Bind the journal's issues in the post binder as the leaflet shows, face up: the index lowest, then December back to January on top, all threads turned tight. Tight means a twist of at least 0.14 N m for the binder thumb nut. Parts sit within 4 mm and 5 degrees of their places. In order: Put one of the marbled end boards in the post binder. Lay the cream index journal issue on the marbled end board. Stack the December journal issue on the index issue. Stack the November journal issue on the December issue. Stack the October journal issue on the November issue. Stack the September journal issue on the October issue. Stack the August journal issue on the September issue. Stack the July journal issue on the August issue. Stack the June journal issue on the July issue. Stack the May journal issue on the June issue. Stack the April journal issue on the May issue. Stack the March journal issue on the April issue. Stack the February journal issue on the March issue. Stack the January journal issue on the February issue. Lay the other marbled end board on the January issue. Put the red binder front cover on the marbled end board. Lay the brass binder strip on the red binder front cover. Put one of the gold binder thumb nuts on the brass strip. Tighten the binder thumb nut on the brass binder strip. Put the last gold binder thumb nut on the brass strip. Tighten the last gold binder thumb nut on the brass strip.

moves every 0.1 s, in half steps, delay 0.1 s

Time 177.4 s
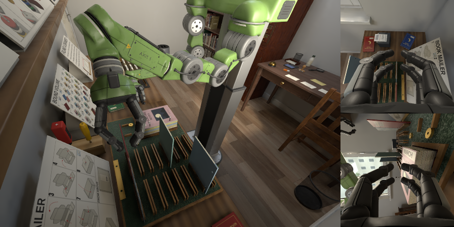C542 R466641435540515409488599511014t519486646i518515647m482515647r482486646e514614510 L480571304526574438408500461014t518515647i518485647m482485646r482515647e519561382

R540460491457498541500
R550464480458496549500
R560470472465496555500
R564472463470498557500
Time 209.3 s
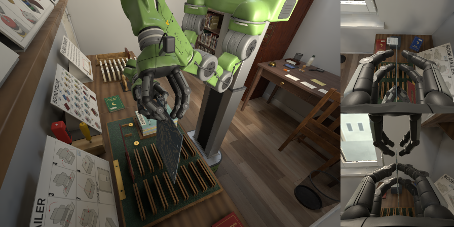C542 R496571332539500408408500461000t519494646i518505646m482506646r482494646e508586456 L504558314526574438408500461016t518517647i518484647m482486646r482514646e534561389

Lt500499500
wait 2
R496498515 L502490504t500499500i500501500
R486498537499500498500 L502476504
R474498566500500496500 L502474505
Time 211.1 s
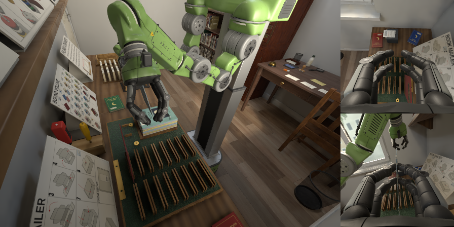C542 R467577404539500408411526463000t519494646i518505646m482506645r482494646e505604495 L491571323526575440408500461014t518515647i518485647m482485647r482515646e530565393

R475584603520498452500 L427592552503500503500
R479590597521498449500 L428594549505500502500
R484600588522498446500 L428592549
R490608572523498444500 L435586546503500503500
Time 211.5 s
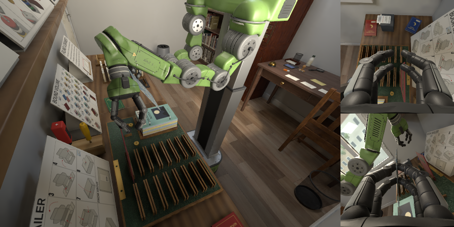C542 R462595424538500408426560469000t519494646i518505646m482506646r482494646e509609505 L475591333526577442408501460014t518515647i518485647m482485647r482515646e523575398

R498614555526498440500 L447574539
R508618538527498438500 L466564526
R516620521525500439500 L482556514503502501500
R518616512525500443500 L496548506
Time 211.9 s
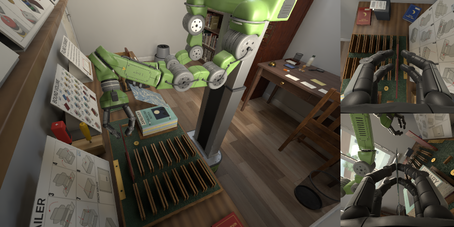C542 R461620435539499408460590482000t519494646i518505646m482506646r482494646e512613510 L464606340525578443408500460014t518515647i518485647m482485647r482515646e517582402

R518608507524500446500 L501540502
R515590504522500455500 L503530501
R511564504516500467500 L503514501
R506536504510500483500
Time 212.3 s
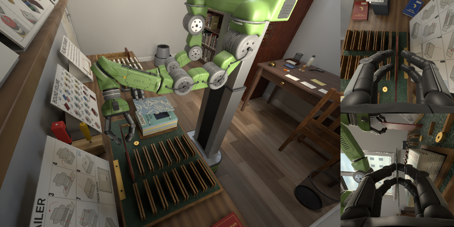C542 R464641436539499408494600497000t519494646i518505646m482506646r482494646e512616510 L464614341525579444408501460014t518515647i518485647m482485647r482515646e518587402

R505514502504500494500
Ri500464474m500469480r500532478
R502498499500500500500
hold
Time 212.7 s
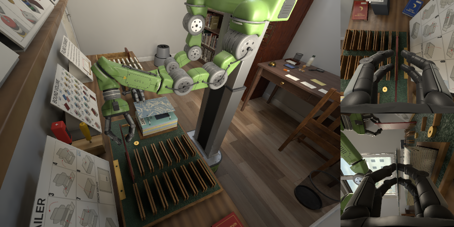C542 R465644436539500408500600500000t519494646i518505646m482506646r482494646e511617510 L464614341525579443408500461014t518515647i518485647m482485647r482515646e518587402

hold
R503498501
hold
L504498500
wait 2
Rt500525484
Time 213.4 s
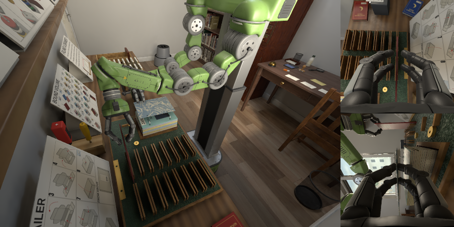C542 R465644436539500408500600500000t519494646i518505646m482506646r482494646e511617510 L464614340525579444408500461014t518515647i518485647m482485647r482515646e518587402

hold
R504498498 Lt500497500i500503500m500503500r500498500
R509498481503498501500 Lt500495500i500505500m500506500r500496500
R514496463506498499500 Lt500495500i500505500r500496500
R516496458506498499500 Lt500495500i500505500m500506500r500495500
R516500462504498500500 Lt500495500i500505500m500506500r500495500
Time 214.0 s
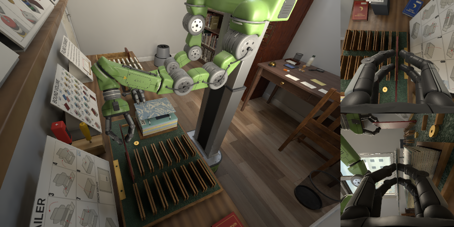C542 R466644432540502408500600502000t519494646i518505646m482506646r482494646e512617509 L464614340525579443408500461006t518511647i518489647m482489647r482512646e518587402

R511506475 Lt500495500i500505500m500506500r500495500
R505512491502500499500 Lt500498500i500503500m500502500r500499500
R502512499504500500500 Lt500494497i500509496m500510495r500491496
R503510501508500503500m500471481 Lt500486492i500521488m500522487r500478488
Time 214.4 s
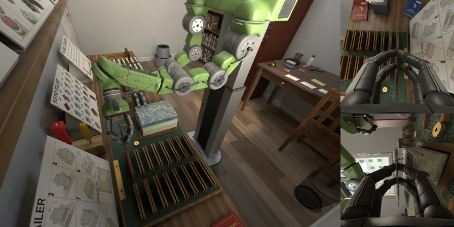C542 R468645427541504409500600504000t519494646i518505646m482506646r482494646e512617507 L464614340525579444408500461000t518507647i518492647m482493648r482510647e518587402

R504502500513500505500 Lt500484491i500524486m500525485r500475486
R505496498518500507500 Lt500492495i500513493m500515492r500485493
R505490496517500508500 Lt500500499i500502498m500504498r500496498
R504488498514500507500 Lt500501499
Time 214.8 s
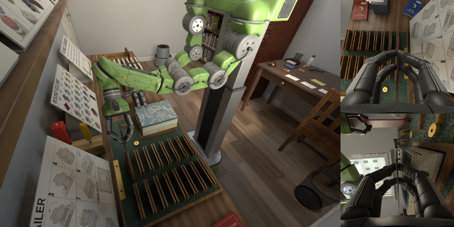C542 R468645427541513410497599513000t519494646i518505646m482506646r482494646e513616507 L464614340525579443408500461000t518505646i518494646m482494646r482509646e518587402

Li500501499
R503494501 Lr500495498
hold
Li500502499
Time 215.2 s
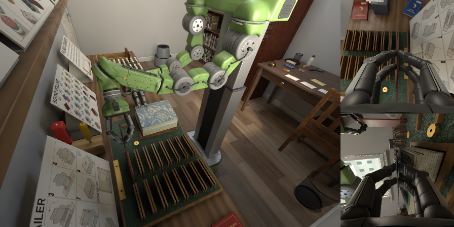C542 R468644426540520411494598519000t519494646i518505646m482506646r482494646e515615507 L464614340525579444408501461000t518507645i518493645m482493647r482510646e518587402

hold
Lt500498500
R504500500
R504500498 Li500503499
L503498501
Lt500498499
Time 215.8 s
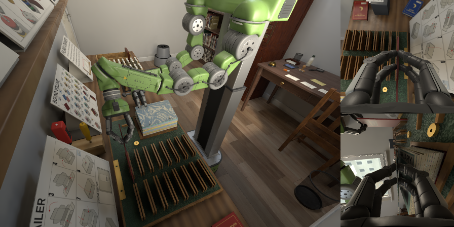C542 R468644426540520411494598519000t519494646i518505646m482506645r482494646e515615507 L464614340525579443408500461000t518507646i518493645m482493647r482510646e518587402

hold
hold
Rt500513493i500480489m500484492r500517491 L503478501t500498499
Rt500499500i500499500m500499500r500501500 L503456501
R503496501i500501500m500501500r500499500 L503438501
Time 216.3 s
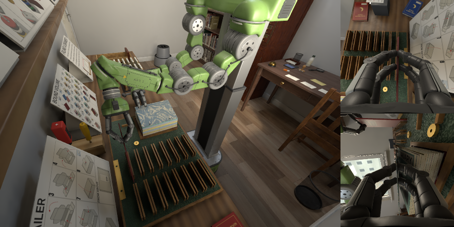C542 R468644426540520411494598519000t519493646i518505646m482506646r482494646e515615507 L464611340524579443408500461000t518506646i518493646m482493647r482510646e518586402

R504494500t500499500i500502500m500501500r500499500 L505434502
R503494501t500499499i500502499m500501499r500499499 L503420501
R500494504t500498499i500502499m500502499r500498499 L503414501
R494494516t500491500i500510500m500509500r500490500 L503424501
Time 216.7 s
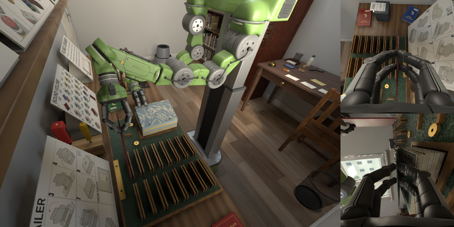C542 R469644426540520411494598519001t519491646i518508646m482509646r482492646e515615507 L464597340524579443408500461000t518506646i518493646m482493647r482510646e516577401

R490498526i500511500m500510500r500490500 L503444503
R489498533i500508501m500508501r500492501 L503468503
R489494533i500504500
R490478526499500503500i500501500
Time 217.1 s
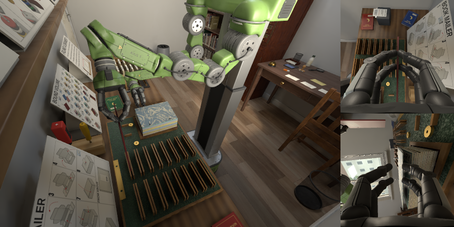C542 R466643432540520411494598519019t519482646i518518647m482518646r482483646e514615508 L464587340525579444408501461000t518506646i518493646m482493647r482510646e515568401

R491462515493500505500
R487458501479498516500
R484458488464498527500
R478452475456498535500
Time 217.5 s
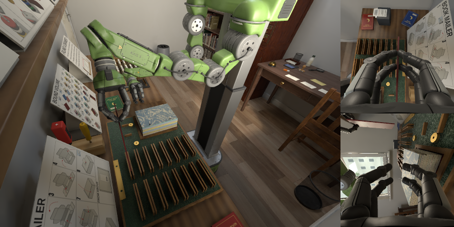C542 R463636434539514409486599509020t519482646i518518646m482518646r482482647e513614509 L464587340525579443408500461000t518506646i518493646m482493647r482510646e515568401

R475442463457496541500
R475426448464496547500
R475412434471500552500
R477406427476502554500
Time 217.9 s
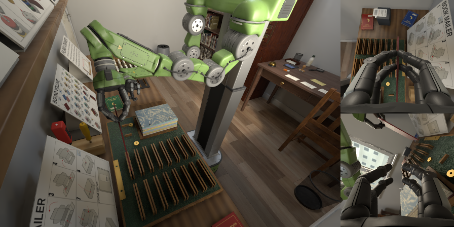C542 R457622424540500408457588481020t519482646i518518646m482518646r482482647e507613506 L464587340525579443408501461000t518506646i518493646m482493647r482510646e515568401

R478406425476502554500
R479414417476500554500
R482430410477500556500
R489454396477502556500
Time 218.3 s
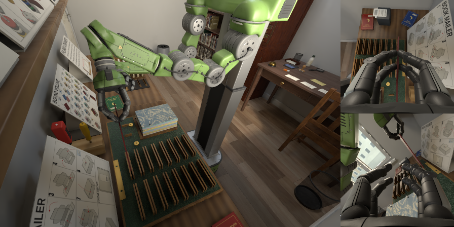C542 R452604407540500408427560468020t519482646i518518646m482518646r482482647e499607498 L464587340525579443408500461000t518506646i518493646m482493647r482510646e515568401

R496476386476502554500
R502494381479502551500
R507502381480504548500
R510506395483504540500
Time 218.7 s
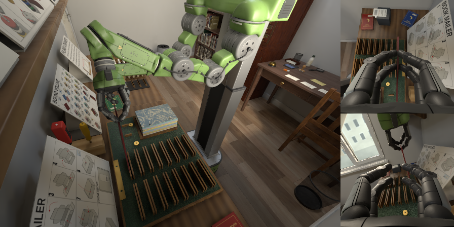C542 R451599383540500409411522461020t519482646i518518646m482518646r482482647e492601485 L464587340525579443408500461000t518506646i518493646m482493647r482510646e515568401

R512506414488504532500
R514504433493502518500
R518504446498502510500
R518502457
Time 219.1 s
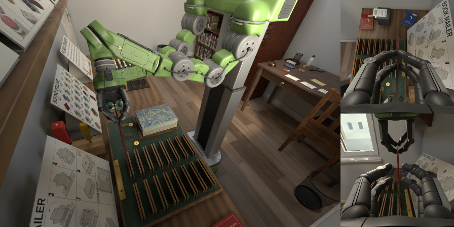C542 R453600365540499408408500460020t519482646i518518646m482518646r482482647e488594473 L464587340525579443408500461000t518506646i518493646m482493647r482510646e515568401

R519500468
R512498484
hold
hold
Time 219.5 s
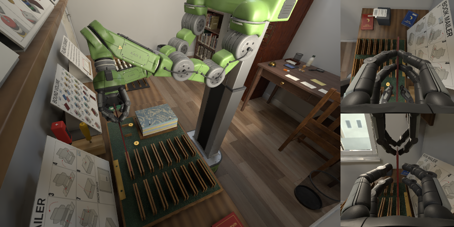C542 R456601359539500408408500461020t519482646i518518646m482518646r482482647e489591469 L464587340525579444408500461000t518506646i518493646m482493647r482510646e515568401

hold
hold
R502498504
hold
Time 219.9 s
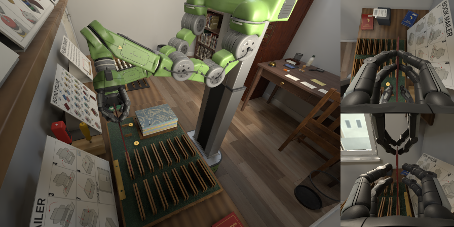C542 R456601359539500408408500461020t519482646i518518646m482518646r482482647e489591469 L464587340525579444408500461000t518506646i518493646m482493647r482510646e515568401

L502496505
hold
hold
hold
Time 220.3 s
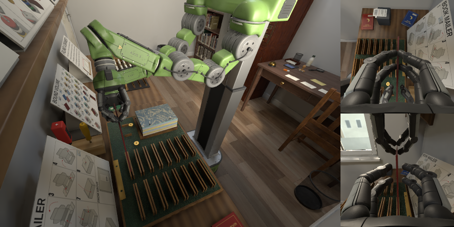C542 R456601359539500408408500461020t519482646i518518646m482518646r482482647e489591469 L464587340525579444408500461000t518506646i518493646m482493647r482510646e515568401

hold
hold
hold
hold
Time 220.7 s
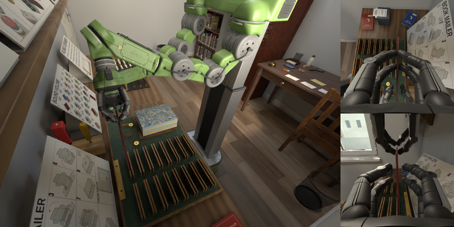C542 R456601359539500408408500461020t519482646i518518646m482518646r482482647e489591469 L464587340525579444408500461000t518506646i518493646m482493647r482510646e515568401

hold
hold
Rt500504500i500496500m500496500r500505500
Ri500495500m500495500
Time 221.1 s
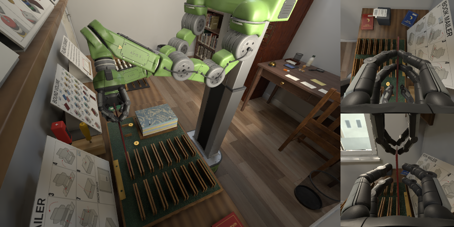C542 R456601359539500408408500461020t519482646i518518646m482518646r482482647e489591469 L464587340525579444408500461000t518506646i518493646m482493647r482510646e515568401

Rt500504500r500505500
Rt500504500i500495500m500495500r500506500
Rt500504500i500495500m500495500r500505500
Rt500504500i500495500m500495500r500506500
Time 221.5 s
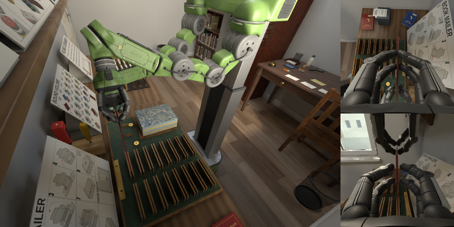C542 R456601359539500408408500461009t519487646i518513647m482513647r482488647e489591469 L464587340525579444408500461000t518506646i518493646m482493647r482510646e515568401

Rt500504500i500495500m500495500r500506500
Rt500504500i500495500m500495500r500505500
Rt500504500i500499500m500499500r500501499
Rt500506497i500489495m500488495r500512494
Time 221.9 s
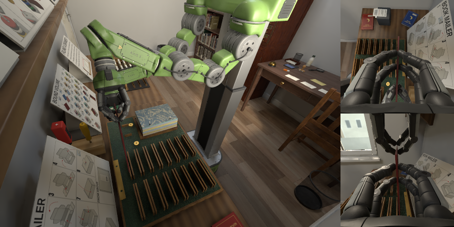C542 R456601359539500408408500461001t519491647i518509647m482509647r482492648e489591469 L464587340525579444408500461000t518506646i518493646m482493647r482510646e515568401

Rt500515492i500476486m500475486r500526485
Rt500523485i500464475m500465476r500536475
Ri500466477
Rr500535476
Rt500521487
Rr500534477
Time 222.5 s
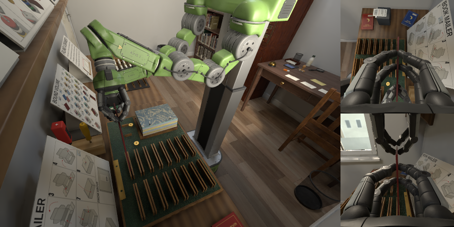C542 R456601359539500408408500461000t519494645i518507646m482507646r482494646e489591469 L464587340525579444408500461000t518506646i518493646m482493647r482510646e515568401

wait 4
R503496507
hold
hold
hold
Lm500504498r500496498
Lt500502500i500499500m500500499r500499499
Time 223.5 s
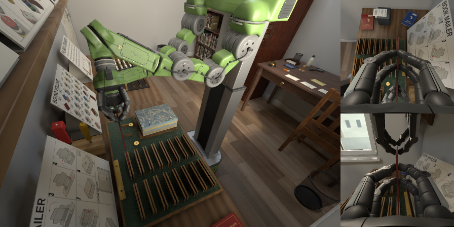C542 R456601359539500408408500461000t519494645i518507646m482507646r482494646e489592469 L464587340525579444408500461000t518506646i518493646m482493647r482510646e515568401

Lt500506501i500494501m500495500r500503500
Lt500508501i500492501m500492500r500505501
Lm500492500r500505501
Lm500495500
Lm500498500
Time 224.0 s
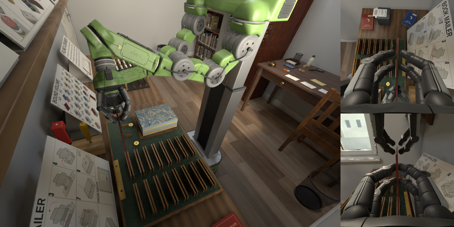C542 R456601359539501408408500461000t519494645i518507646m482507646r482494646e489592469 L464587340525579444408500461011t518514647i518487646m482487646r482513647e515568401

hold
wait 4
R499498512 L503492503
R491498530 L503480503
R480498555 L503474503
